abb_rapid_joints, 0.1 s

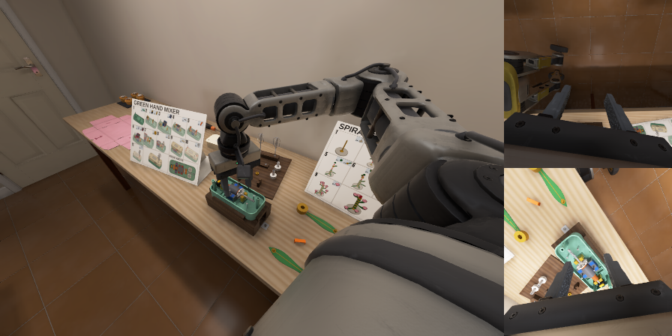R joints 94 59 -97 123 -90 86 74, 364 -218 204, 1 0 -100, 18 98 0, 54. L joints -24 136 41 124 -51 74 -36, 330 200 344, 0 0 -100, 100 0 0, 60. Torso joints 468. Base. Head -40 42. Camera 104 -53 548, 57 -47 -67, -64 -77 0
T_ROB_R: MoveAbsJ [94.5,59.0,-97.2,123.3,-90.3,85.8,74.4], vmax, fine, tool0;
T_ROB_R: g_MoveTo 54.3;
T_ROB_L: MoveAbsJ [-23.8,136.3,40.9,124.0,-50.5,73.8,-35.7], vmax, fine, tool0;
T_ROB_L: g_MoveTo 59.7;
Set_torso [468.2];
Set_base [0.0,0.0,0.0];
Set_head [-39.6,42.1];

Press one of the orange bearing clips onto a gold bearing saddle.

T_ROB_R: MoveAbsJ [94.4,59.8,-96.8,126.5,-89.9,86.0,82.0], vmax, fine, tool0;
Set_head [-39.5,42.1];
